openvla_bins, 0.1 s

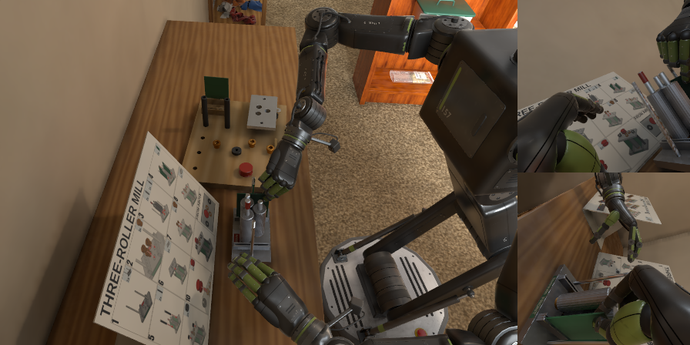R 18 57 914, -57 64 51, -1 62 -78, 0, tips 15 40 124, 17 51 125, 6 45 62, -10 43 56, -22 42 51. L -8 222 785, -57 -6 82, 44 82 37, 96, tips 15 12 123, 21 -106 124, 4 -106 125, -13 -107 122, -28 -104 102. Base. Camera 839, 5 -67 -74

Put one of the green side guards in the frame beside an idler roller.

128 128 129 128 128 128 1 128 125 130 127 132 130 128 128 128 128 128 128 128 128 128 128 128 128 128 128 128 255 128 128 128 128 128 128 128 128 128 128 128 128 128 128 128 128 128 128
